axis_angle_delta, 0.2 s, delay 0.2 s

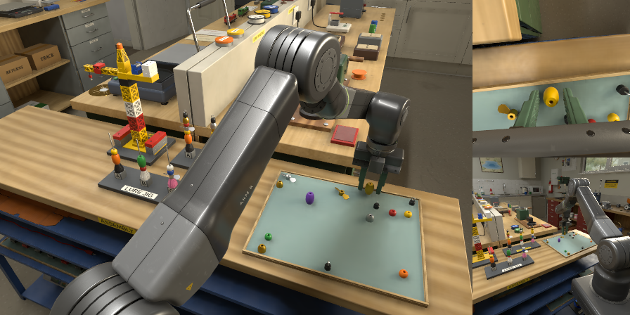R 740 -110 31, 0 0 -100, 24 -97 0, 34. Base. Camera -19 -256 624, 64 50 -58, 60 -80 -3

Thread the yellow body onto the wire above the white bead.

position: 0.0 0.0 0.0; rotation: 0.27 0.96 -0.02 0.1; gripper: 1.5
